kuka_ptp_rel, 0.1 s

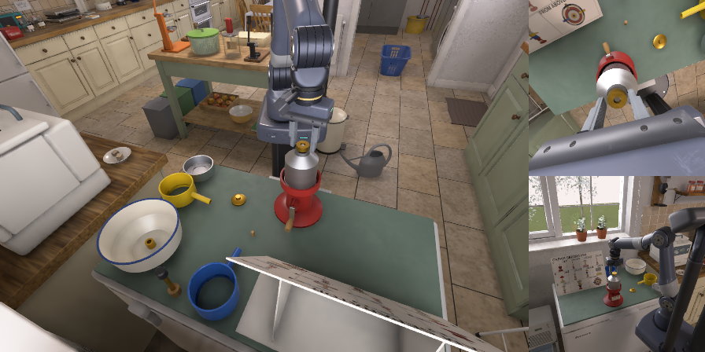R joints -10 24 84 0 72 -149, 484 77 273, -1 0 -100, -35 -94 1, 42. Torso joints 580. Base. Camera 991 58 645, -71 -12 -69, -12 99 -5

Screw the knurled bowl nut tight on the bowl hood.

; hold
